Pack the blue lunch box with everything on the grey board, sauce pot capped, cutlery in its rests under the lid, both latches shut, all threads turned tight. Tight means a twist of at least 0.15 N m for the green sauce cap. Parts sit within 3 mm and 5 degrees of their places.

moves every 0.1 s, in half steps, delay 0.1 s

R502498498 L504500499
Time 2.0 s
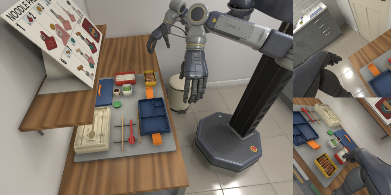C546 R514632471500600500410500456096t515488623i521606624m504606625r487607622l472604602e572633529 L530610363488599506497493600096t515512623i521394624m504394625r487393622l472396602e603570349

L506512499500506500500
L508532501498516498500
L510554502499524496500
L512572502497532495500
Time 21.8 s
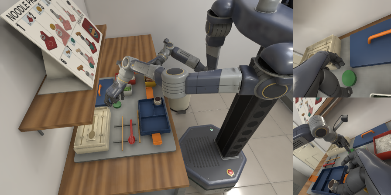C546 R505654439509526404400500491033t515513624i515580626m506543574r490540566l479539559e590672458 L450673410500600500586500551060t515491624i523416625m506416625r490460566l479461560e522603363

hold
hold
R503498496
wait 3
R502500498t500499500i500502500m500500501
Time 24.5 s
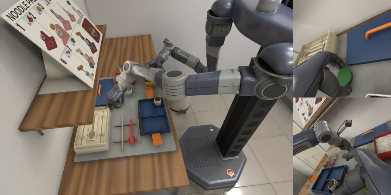C546 R505654438509526404400500491096t515487623i524605625m506606625r490540566l479539559e590672458 L450679410500600500586500551053t515486624i523419625m506418625r490460566l479461559e523607364

Lt500494500i500507500m500507500l500500501
Lt500489500i500512500m500512500l501500500
Li500512500r500500499
Lt500495499i500501500m500501499
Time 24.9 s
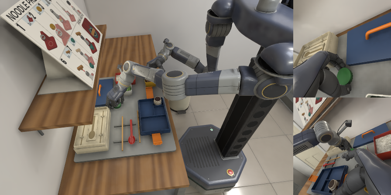C546 R505654438509526404400500491096t515487623i524605625m506606625r490540566l479539559e590672458 L450679410500600500586500551043t515482625i524425625m506425625r490460567l479461560e523607364

Lt501487497i499502499m500503498r500500497l500500497
Lt501479495i498505498m500506497r500500497
Lt501481496i499508498r500500497l501500497
Lt501482496i499511498m500511497r500500497l501499497
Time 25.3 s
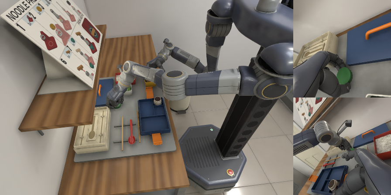C546 R505654438509526404400500491096t515487623i524605625m506606625r490540566l479539559e590672458 L450679409500600500586500551040t515480624i524425625m506424625r490460564l479461558e523607364

Lr500500497
Lr500500497l500500498
Lt502481496r500500497l500500498
Rt500506502i500498501m500499501 L508490499500502500500
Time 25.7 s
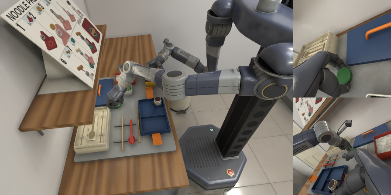C546 R505654438509526404400500491096t515487623i524605625m506606625r490540566l479539559e590672458 L450679410500600500586500551039t515480624i524426625m506425625r490460561l479460555e523607364

Rt500511503i500496501m500496501r500500499l500500499 L520472499500506500500r500499497l500499498
Rt500508501i500495501m500495500r500500501l500501500 L541460496500514500500
Ri500495500 L569462497500524500500e495460428
Rt500501499i500496499m500490499r500500501l500500501 L590468496500530500500r500499499l500499499e498460427
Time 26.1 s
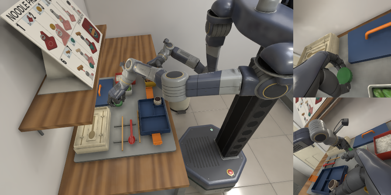C546 R505654438509526404400500491091t515496625i523601626m506603626r490540565l479539559e590672458 L455675410500600500589501546039t515480624i524426625m506425625r490459558l479460552e522604358

Rt500503500i500496500m500495500e500500502 L598472497500532498500e503468430
Rt500505500i500495500m500489500 L598476497500534498500e508472435
Ri500494500m500495500 L597476499500534498500r499499499l500499499e508476447
Rt500504500m500495500e500500502 L599478500500534498500e512478451
